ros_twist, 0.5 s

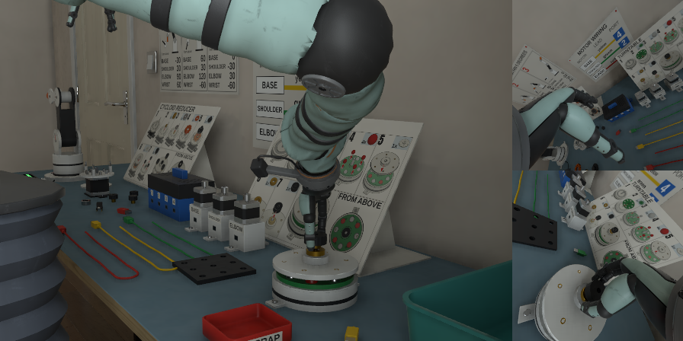R 506 -245 93, -1 -1 -100, 91 42 -2, 38, tips 12 14 104, 20 65 106, 5 65 106. L 479 292 455, -1 0 -100, -100 0 1, 81, tips 13 10 103, 18 -89 104, 3 -90 105. Base. Camera -203 -724 339, 76 64 -16, 64 -76 0

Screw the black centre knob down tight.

right_twist: {linear: {x: 0.003, y: -0.004, z: 0.002}, angular: {x: 0.01, y: -0.01, z: 1.69}}
right_gripper: {position: 0.038}
right_thumb: {thumb_x: 0.000, thumb_y: 0.000, thumb_z: 0.000}
right_index: {index_x: 0.000, index_y: 0.000, index_z: 0.000}
right_middle: {middle_x: 0.000, middle_y: 0.000, middle_z: 0.000}
left_twist: {linear: {x: 0.001, y: 0.000, z: 0.000}, angular: {x: 0.00, y: 0.00, z: 0.00}}
left_gripper: {position: 0.081}
left_thumb: {thumb_x: 0.000, thumb_y: 0.000, thumb_z: 0.000}
left_index: {index_x: 0.000, index_y: 0.000, index_z: 0.000}
left_middle: {middle_x: 0.000, middle_y: 0.000, middle_z: 0.000}
cmd_vel: {linear: {x: 0.000, y: 0.000}, angular: {z: 0.000}}
